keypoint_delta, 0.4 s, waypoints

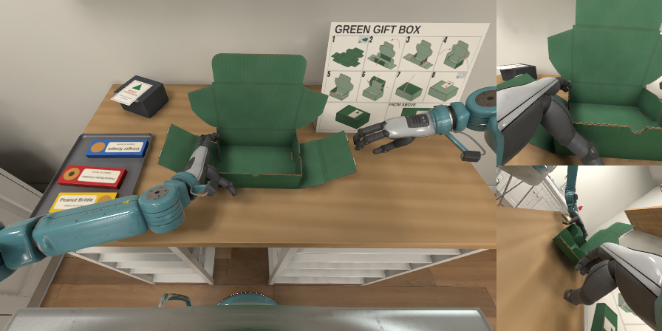R 319 437 370, -33 93 19, -94 -34 3, 45, tips 15 17 125, 21 77 125, 4 77 125. L -53 463 338, 66 65 38, 33 20 -92, 96, tips 16 37 105, 21 -130 107, 5 -130 108. Base. Head 0 54. Camera 510, 0 81 58, 100 0 0

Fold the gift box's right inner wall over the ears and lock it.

R499503500504502500496499500t500499500i500500500m500501500 L500501500501499500501500500t501502498i498503502m500501500
